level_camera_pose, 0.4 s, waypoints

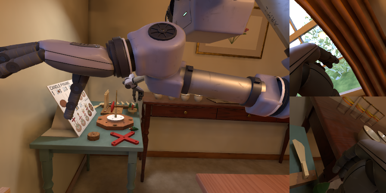R -43 308 1341, 4 100 5, 65 -7 75, 31, tips 15 24 125, 23 70 125, 5 70 126, -11 40 66, -27 38 60. L -175 64 261, -61 79 -1, 76 59 29, 96, tips 15 12 123, 26 -105 124, 5 -106 125, -16 -106 122, -40 -102 103. Base. Camera 406, 2 20 98, 100 -7 0
R489577585504600505565493575031t500500500i500500500m500500500r500500500l500500500 L456516315439579499576559529096t500500500i500500500m500500500r500500500l500500500 B500500500

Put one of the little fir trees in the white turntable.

R489578586504600505565493575031
